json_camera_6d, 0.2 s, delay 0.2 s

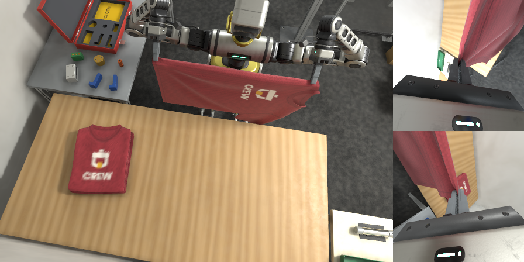R -166 -300 1058, -12 92 38, -11 37 -92, 4. L 463 -200 1024, -12 92 38, 11 -37 92, 4. Base. Camera 2104, 1 -37 -93
{"right": {"position": [-0.166, -0.300, 1.058], "rotation": [0.986, 0.156, -0.054, -0.109, 0.366, -0.924], "gripper": 0.004}, "left": {"position": [0.463, -0.200, 1.024], "rotation": [-0.986, -0.156, 0.055, 0.110, -0.372, 0.922], "gripper": 0.004}, "base": [0.000, 0.000, 0.000]}

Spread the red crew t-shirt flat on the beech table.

{"right": {"position": [-0.173, -0.251, 1.074], "rotation": [0.985, 0.162, -0.056, -0.128, 0.472, -0.872], "gripper": 0.002}, "left": {"position": [0.457, -0.150, 1.040], "rotation": [-0.986, -0.157, 0.051, 0.120, -0.471, 0.874], "gripper": 0.002}, "base": [0.000, 0.000, 0.000]}
